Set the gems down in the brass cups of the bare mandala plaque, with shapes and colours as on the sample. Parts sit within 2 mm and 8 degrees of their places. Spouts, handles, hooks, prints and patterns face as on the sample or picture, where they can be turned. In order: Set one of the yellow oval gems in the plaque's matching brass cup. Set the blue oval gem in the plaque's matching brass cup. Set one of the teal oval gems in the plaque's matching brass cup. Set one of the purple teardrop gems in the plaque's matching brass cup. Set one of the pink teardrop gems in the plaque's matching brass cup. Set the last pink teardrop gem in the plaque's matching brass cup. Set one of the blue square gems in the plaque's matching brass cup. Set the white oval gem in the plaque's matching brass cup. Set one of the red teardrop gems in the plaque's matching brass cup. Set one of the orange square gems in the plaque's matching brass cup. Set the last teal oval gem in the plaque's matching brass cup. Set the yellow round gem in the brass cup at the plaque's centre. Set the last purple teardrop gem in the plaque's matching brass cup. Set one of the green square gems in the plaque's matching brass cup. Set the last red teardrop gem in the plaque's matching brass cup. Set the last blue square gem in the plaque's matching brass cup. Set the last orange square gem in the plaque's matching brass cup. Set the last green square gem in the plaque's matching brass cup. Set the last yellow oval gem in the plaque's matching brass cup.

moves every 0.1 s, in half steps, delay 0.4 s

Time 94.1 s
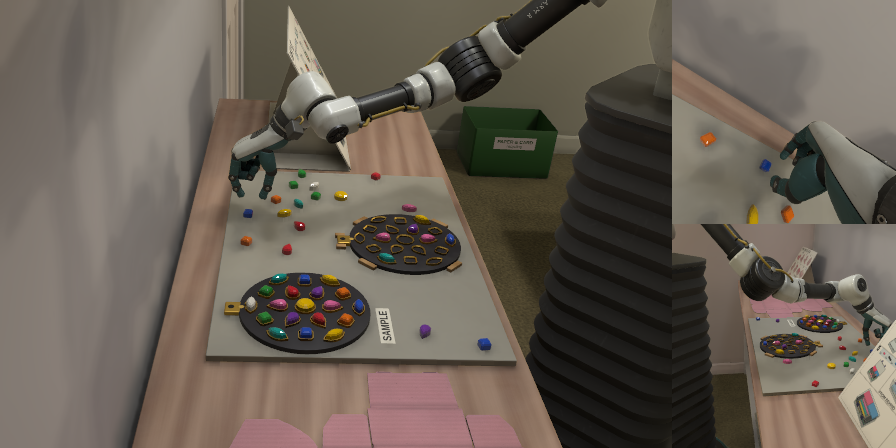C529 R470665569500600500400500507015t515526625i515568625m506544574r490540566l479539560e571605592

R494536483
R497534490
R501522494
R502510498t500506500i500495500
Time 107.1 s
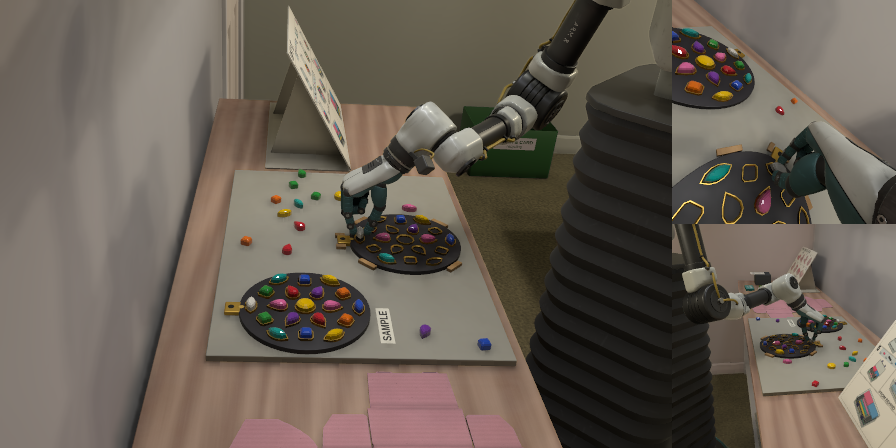C529 R522669546500600500400500496002t515533625i516558626m507543569r490541560l478540555e607621600

R500500498
R500504498500502500500
R500508498
R502508498
R500506498
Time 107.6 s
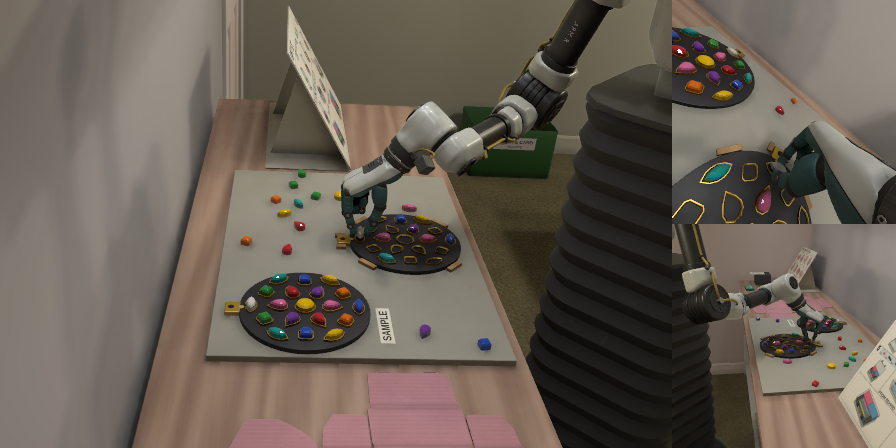C529 R522669546500600500400500496003t516534625i516558626m507544568r490541560l478540555e608621600

hold
R500500498
hold
hold
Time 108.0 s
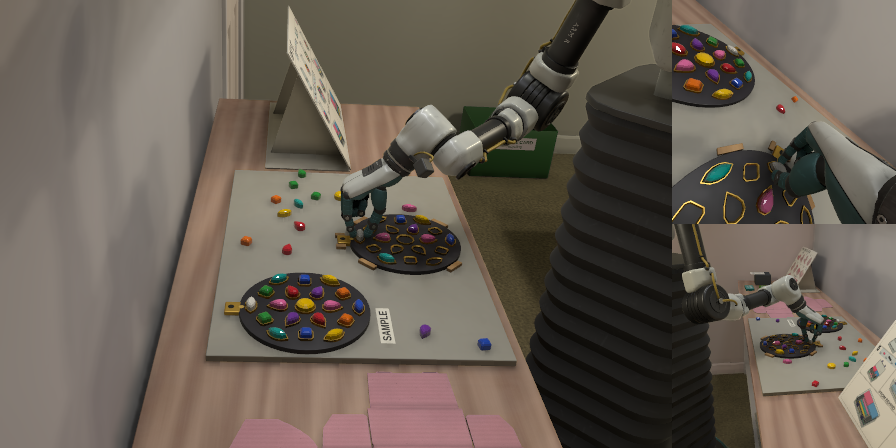C529 R522670546500600499400500497003t516534625i516558626m507544568r490541560l478540555e608621599

Rt500504499i501497499
Rt500499500i500499500
Rt500498500i500502500
Rt500496500i499504500
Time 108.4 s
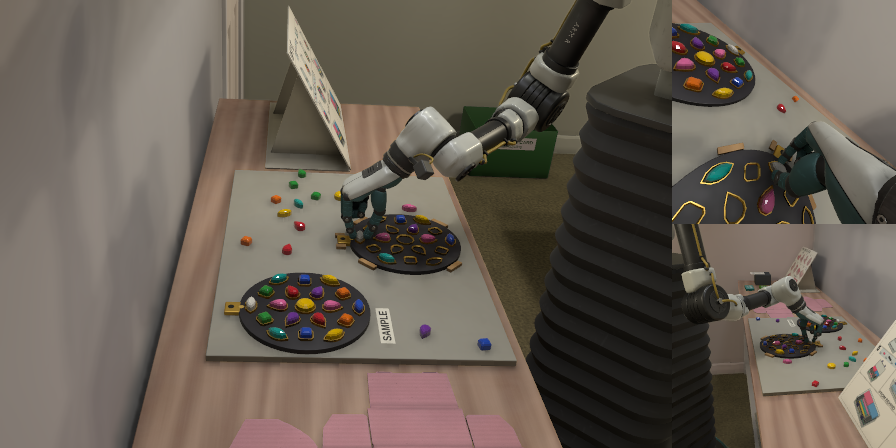C529 R522671546500600499400500497003t516534625i516558626m507544568r490541560l478540555e608621599

Rt500494499i499508499m500500502r500500501l500500501
Ri499508499r500500502l500500502
Rt499499500
Ri500501500m499500502r500500502l500500502
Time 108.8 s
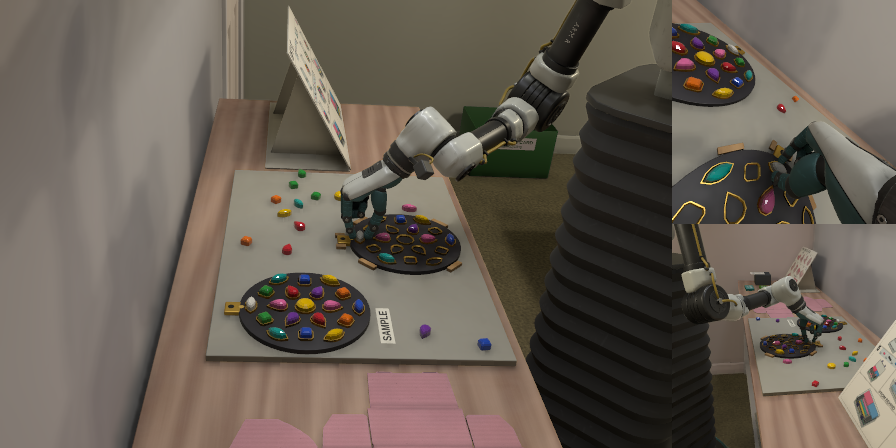C529 R522671546500600499400500497005t516532625i516559626m507544568r490541560l478540555e608621599

R500492498i500498500m499500502r500500502
R500482498
R487474494500504500500m500500502r500500502l501500501
R465470487500510500500m500500502
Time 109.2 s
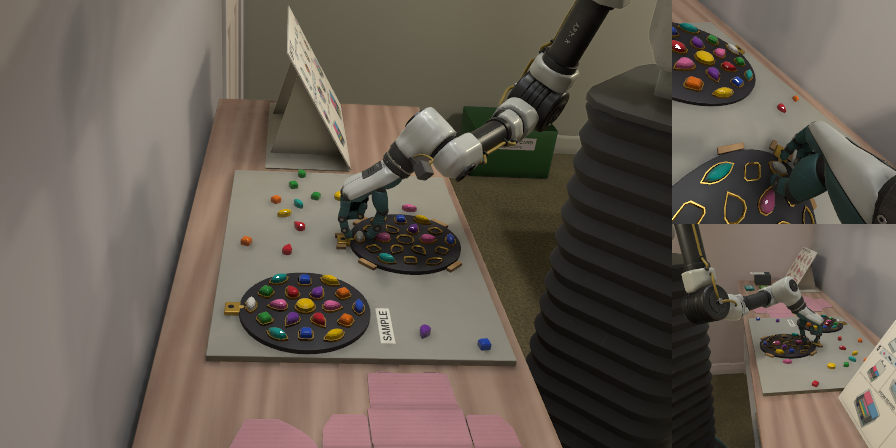C529 R522671546500600500400500497013t516528624i515567625m507544570r490541562l478540557e608621599

R431472475500518500500t500497500i500502500m500500502r500500502
R396482464502526500500m500500502r500499501l500499501
R387490459502530498500
R398494462500528500500
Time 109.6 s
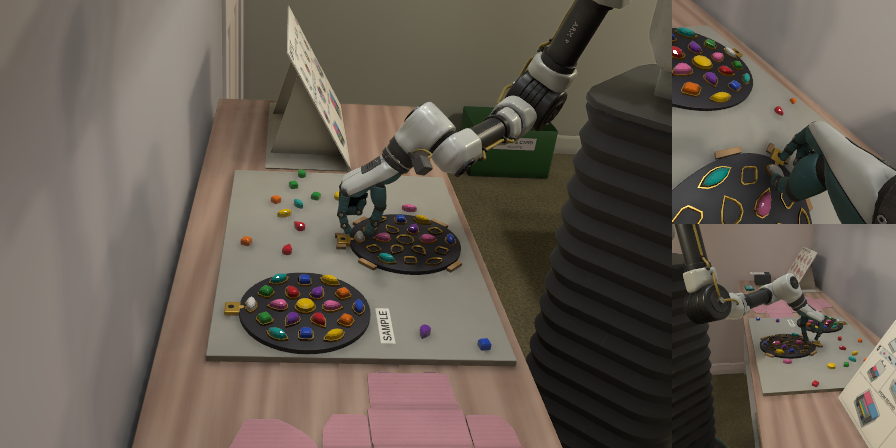C529 R520668545500600499400500499011t515529625i515566625m506544572r490541564l478540558e607621599

R425494472500522500500
R450494483500514502500
R473494490502508502500
R488496496
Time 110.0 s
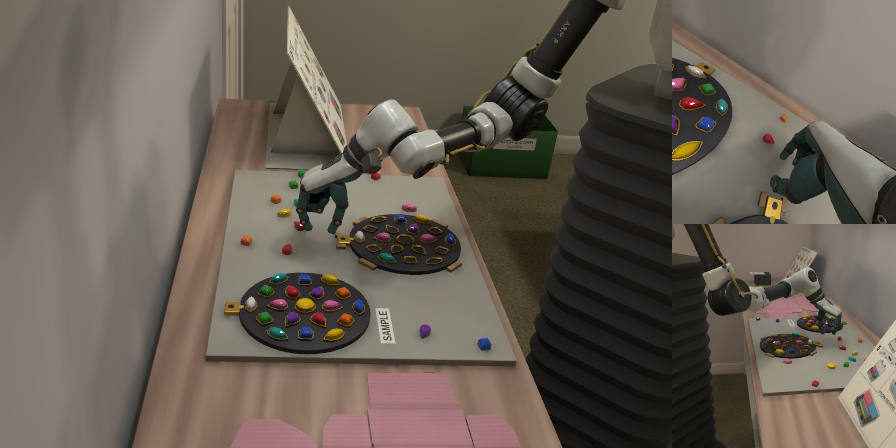C529 R501665539501600500401501516015t515526625i515568625m506544574r490540566l479539559e593620583

R496498497500502500500
hold
hold
hold
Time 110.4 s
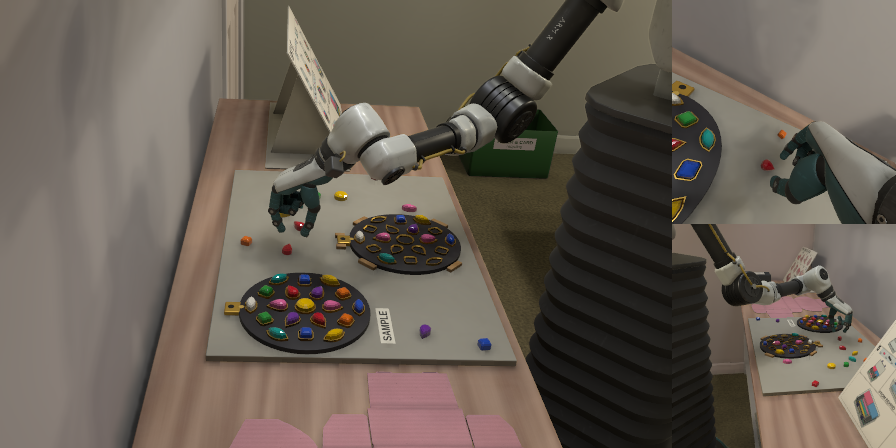C529 R491665536500600500403500525015t515526625i515568625m506544574r490540566l478539559e585617572

R502496500
hold
R502494500
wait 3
R499512494500498502500
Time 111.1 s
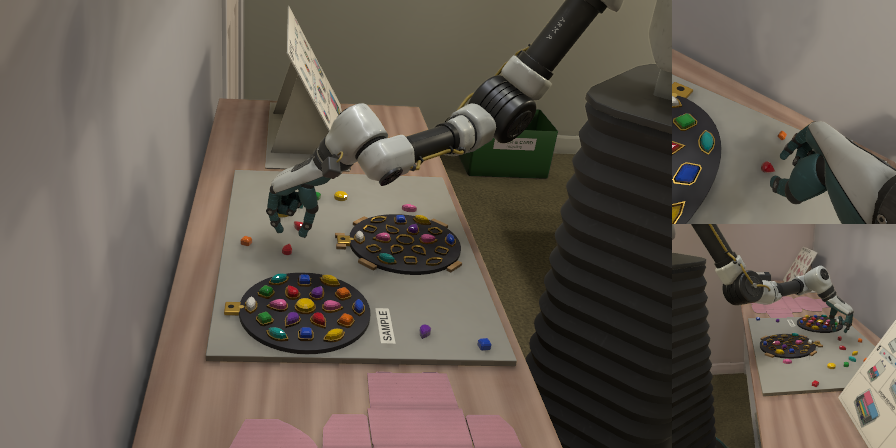C529 R490665535501600500403501525015t515526625i515568625m506544574r490540566l478539559e584617571

R494526487500494502500
R494536487
R495534491500496500500
R499524496
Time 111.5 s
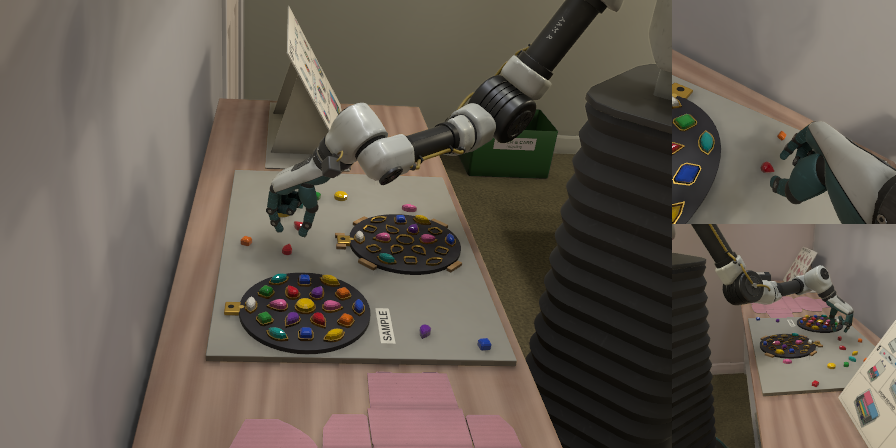C529 R490665535500600500403500525015t515526625i515568625m506544574r490540566l478539559e584617571

R500510500t500507500i500495500
R502502500
Rt500507500i500495500
Rt500507499i500495500
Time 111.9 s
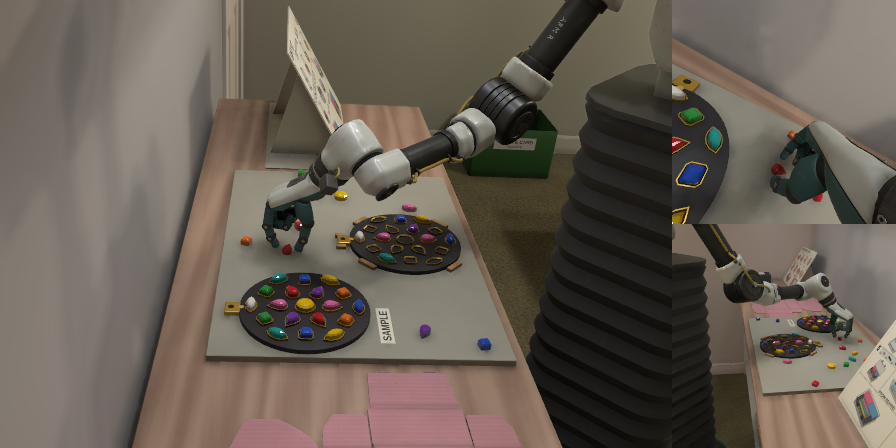C529 R489672533500600500402500522015t515526625i515568625m506544574r490540566l478539559e584616567

Rt500508499i500495500
Ri500495500
Rt500504499i500497499
Rt501506498i501495498m500500498r500501498l500500498
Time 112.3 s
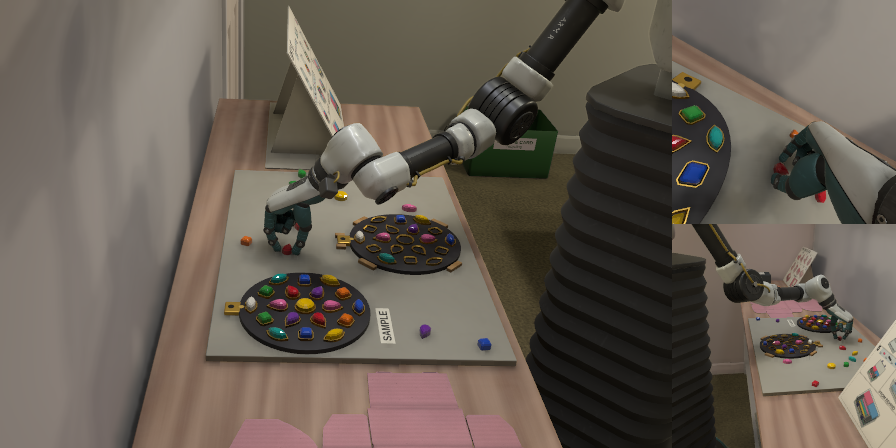C529 R489673533500600500402500522008t515530625i515563625m506544574r490540566l478539559e583616567

R502498500m500500497r500500497l501500497
R504490501
R506480501m500500497r500500497l501501498
R517464506500494500500
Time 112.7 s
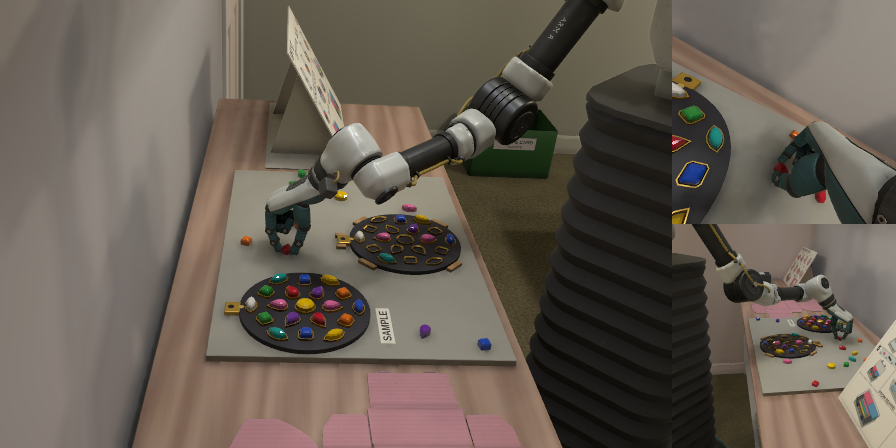C529 R488673533500600500402500522005t515532625i515561626m506544574r490540566l478539559e583616567

R534456515500484500500i500496499m500500497l500501499
R565464529500470500500
R593476541500458500500
R615488548500450500500
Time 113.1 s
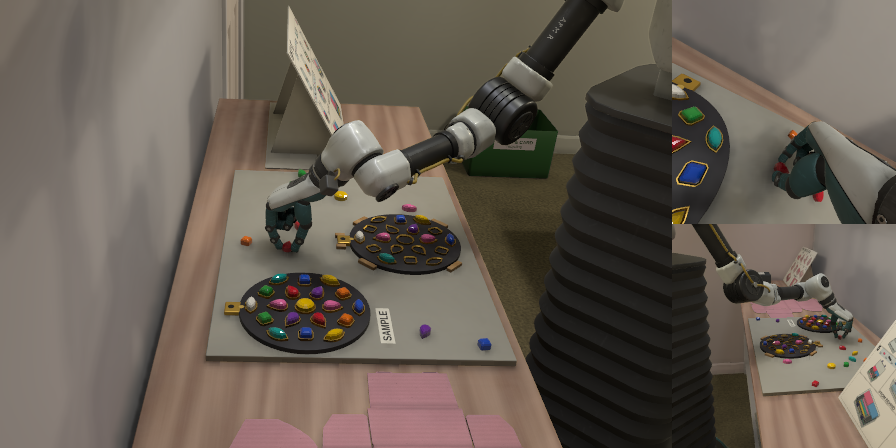C529 R489671533500600500402500522005t515533625i516561625m506544571r490540562l479540556e584616568

R623492549500446500500
R624498551500444500500
R624498551500442500500
R611500543498448498500
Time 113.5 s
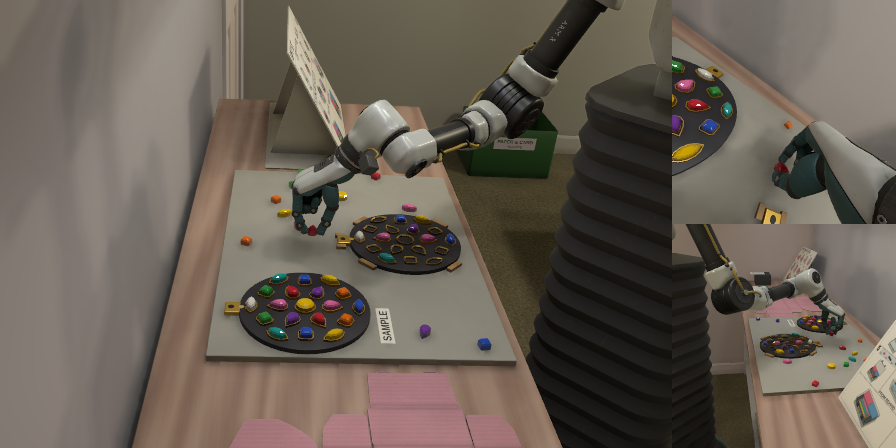C529 R503665540500600500400500500005t515533625i515561626m506544568r490540561l479540556e591619584

R592504535498458498500r499501499l500500499
R562510522498472498500
R535514513500484498500
R514512504500492498500
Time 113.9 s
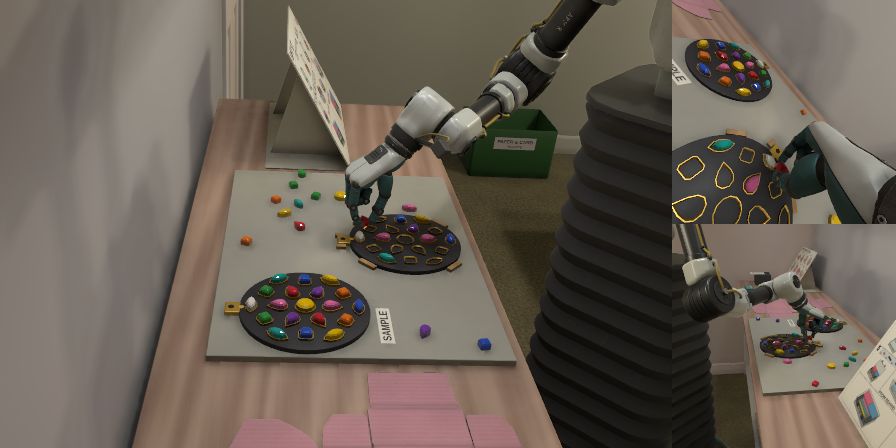C529 R527665550499600500407499463004t515533625i515561626m506544568r490540561l479540555e604613614

R504508499
R500504498
hold
hold
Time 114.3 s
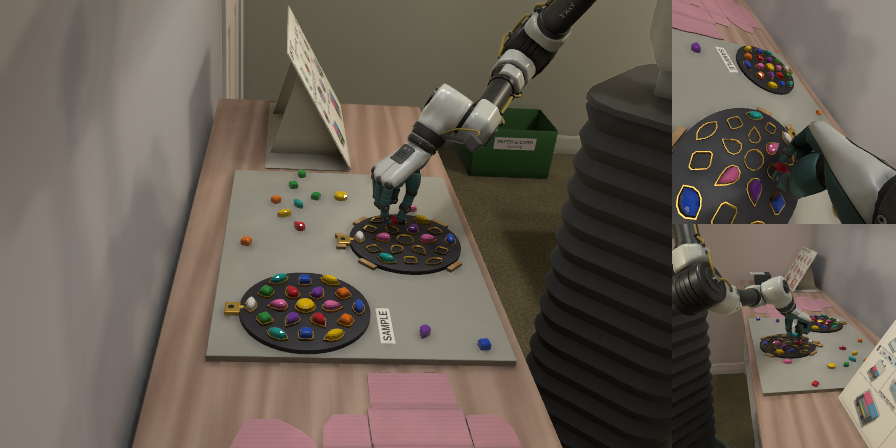C529 R538667554500600500415500447004t515533625i515561626m506544568r490541561l478540555e608604628

hold
hold
hold
R499500496
R499500494
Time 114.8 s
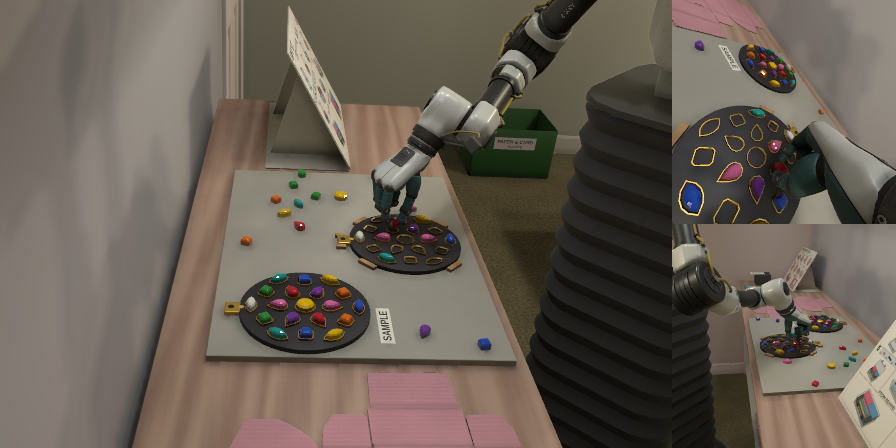C529 R538668555500600500415500447004t515533625i515561626m506544568r490541561l478540555e609604629

hold
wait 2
R503502496500504500500
R504506497500508500500
R503508496500508500500
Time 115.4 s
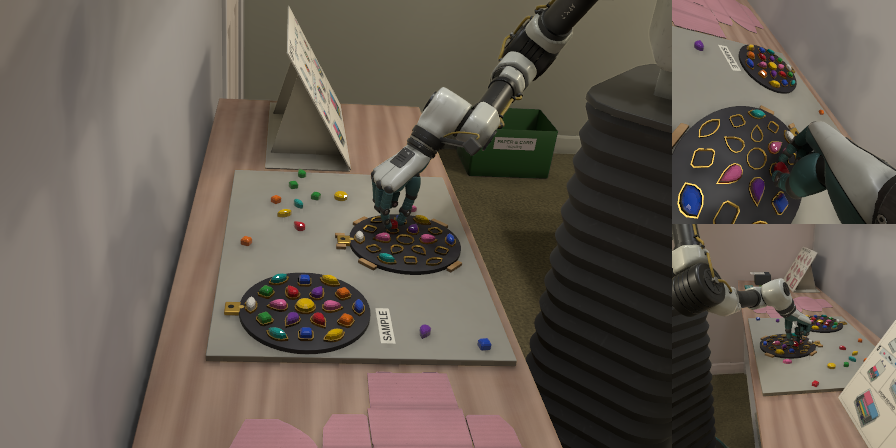C529 R538669554500600500415500447004t515533625i515561626m506544568r490541561l478540555e609604628

R501508496
R500506498
R500504498
hold
hold
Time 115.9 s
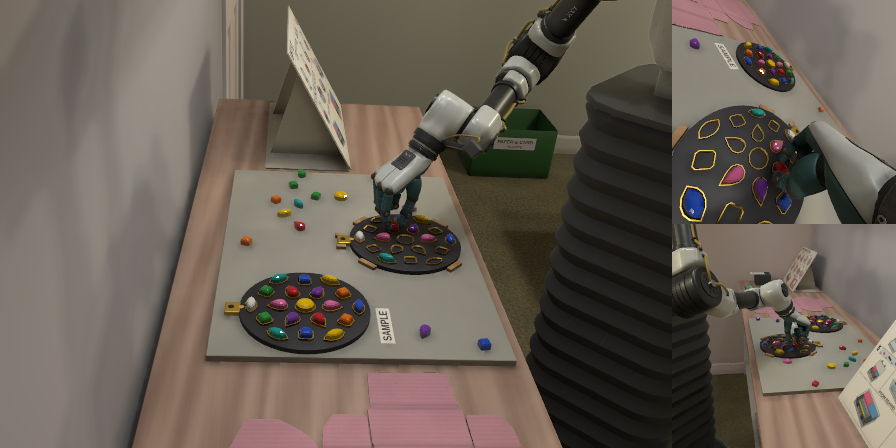C529 R538670554500600499413500450004t515533625i515561626m506544568r490541561l478540555e611606626

hold
Rt500502499i500497499
Rt500499500i500499500
Rt500498500i500502500
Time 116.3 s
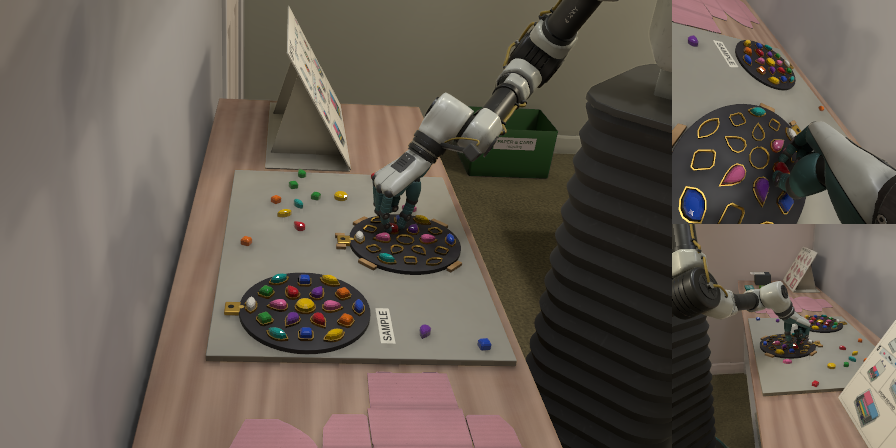C529 R538671554500600500413500450004t515533624i515561626m506544568r490541561l478540555e612607625

Rt500496500i499505500
Rt501494500i500506500m500500502r500500501l500500501
Rt501495500i500506500m500499503r500499503l500500502
Rt501498500i500503500m500499504
